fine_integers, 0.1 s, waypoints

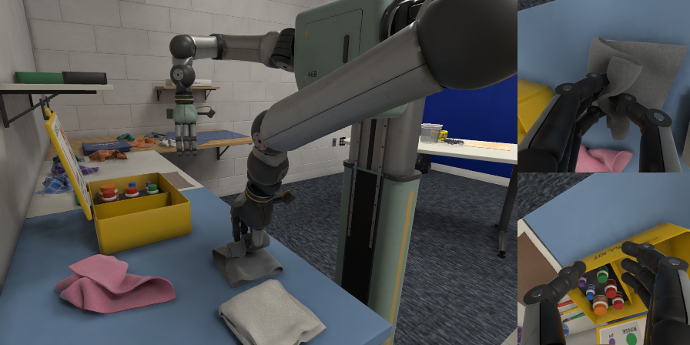R 394 -367 216, 0 1 -100, 33 94 1, 45, tips 0 -32 145, 23 30 147, 0 30 147, -23 31 147. L 383 29 72, -6 -47 -88, 9 88 -47, 3, tips 0 15 143, 23 5 144, 0 -6 149, -23 6 144. Base. Camera 675 580 412, -49 -83 -28, -86 51 1
39361,-36721,21586,-5299,-30960,-132,4459,0,-3222,14476,2303,3047,14668,0,3008,14676,-2303,3054,14704,38296,2906,7201,-1519,-30109,7587,300,0,1476,14274,2303,538,14392,0,-594,14873,-2303,619,14351,0,0,0

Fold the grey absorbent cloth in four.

39389,-36799,21563,-5433,-30950,-119,4541,0,-3264,14508,2303,3038,14667,0,3102,14649,-2303,2998,14699,38339,4940,4678,-1519,-29901,8392,0,0,-14,13598,2303,1000,14146,0,1119,14067,-2303,880,14088,-19,14,2
